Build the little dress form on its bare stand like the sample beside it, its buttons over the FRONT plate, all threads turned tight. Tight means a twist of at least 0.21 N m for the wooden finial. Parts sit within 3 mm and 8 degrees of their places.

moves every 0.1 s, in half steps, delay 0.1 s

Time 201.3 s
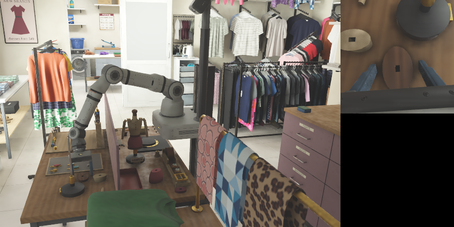C517 R388695600521585451408499460083e421568655

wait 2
R498478509
R494454516
R490426523490498496500
R490416523480498490500
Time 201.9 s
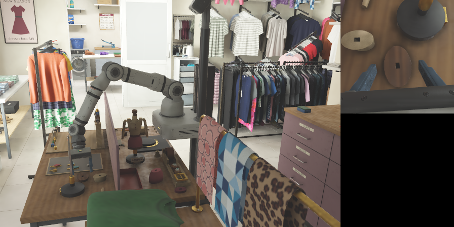C517 R387687603522584450409499459083e422562658

R492440517472498486500
R499472504470496486500
R501496496480496490500
hold
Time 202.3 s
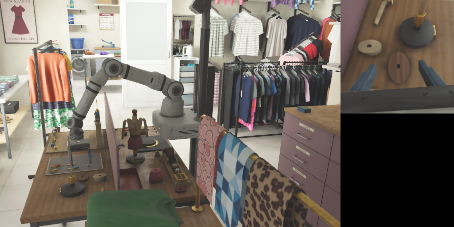C517 R386679604530571436409500458083e419562664

hold
hold
R503514497500502500500
R505528491
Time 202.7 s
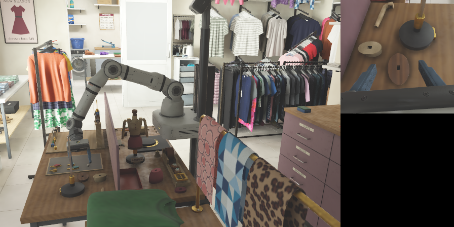C517 R386680604530571436409500458083e418563664

R508542486500504500500
R506548484
R508550486
R507544487
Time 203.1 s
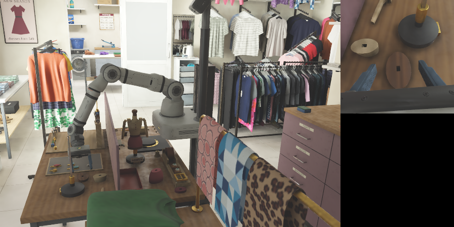C517 R388689601529571435409501459083e417570661

R505532488
R505522491
R503510494
R501504499
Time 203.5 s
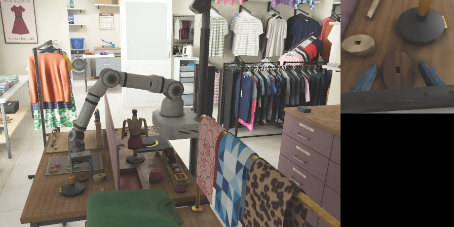C517 R389694599529571435409500459083e417574659

hold
R500498500500500500460
R500498500500500500460
R500500500500500500460
R501500501500500500460
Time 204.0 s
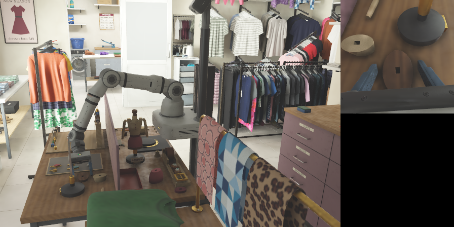C517 R389694599529571435409500459070e417575659

R501500501500500500460
R500498500500500500460
R500500500500500500490
R500500500500500500490
R500498500500500500490
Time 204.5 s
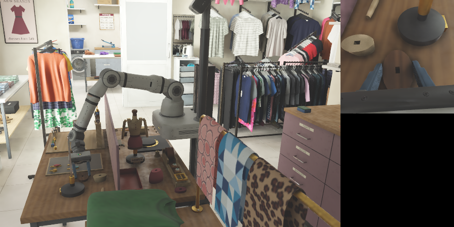C517 R389694599529571435409500460058e416575659

R500486500
R500470500
R500448500
R500436500
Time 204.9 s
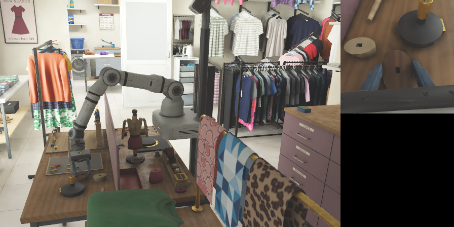C517 R389689599529571435409500460058e418570660

R501454501
R501482501
hold
hold
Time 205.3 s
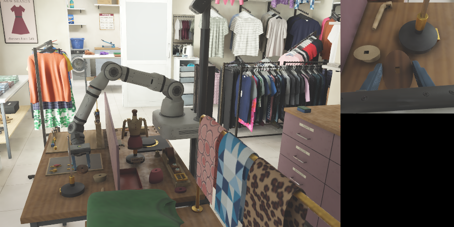C517 R389683599529571435409501460058e419565661

R500474497499500501500
R501444493
R501408484
R503386479501498499500
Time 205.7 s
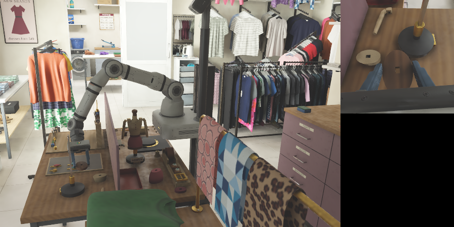C517 R389673598528571435409500460058e422557661

R502372474
R503370473
R503368473499502499500
R504368471499504499500
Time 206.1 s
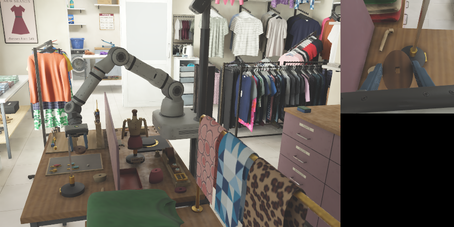C517 R389646592529571436409500459058e431541663

R503372473500506500500
R503380476500506500500
R502404480500506500500
R504432487500504500500
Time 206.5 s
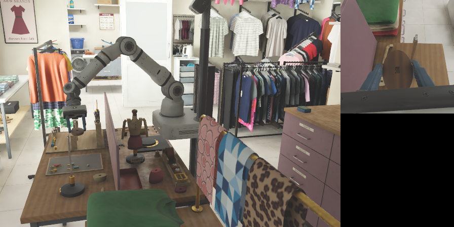C517 R390622587526571434407500463058e441529665

R501466493
R500488497
hold
hold
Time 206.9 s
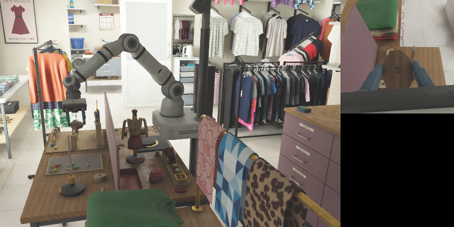C517 R390618586526571434407501464058e443527666

R495500479
R488500457
R483504433
R481504426
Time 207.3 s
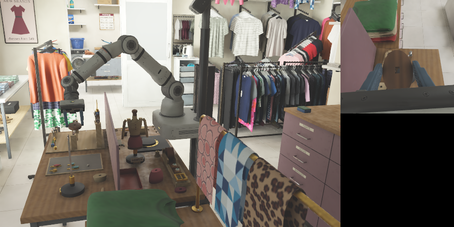C517 R388618579526571435407501464058e441531661

R484504434499502501500
R489506452
R495510473
R497512489
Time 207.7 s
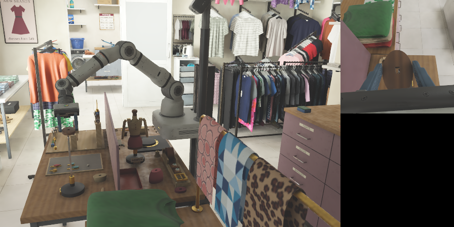C517 R386620568525571434406500465058e439537656

R498516496
R500520500
R500520500
R501516501
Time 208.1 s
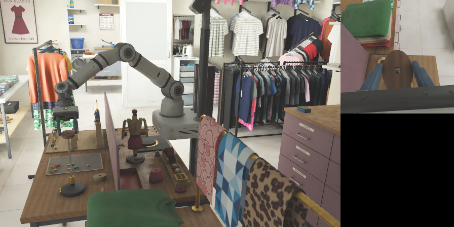C517 R386624567525571434406500465058e438539655

R501514501
R501512501
hold
R500504500
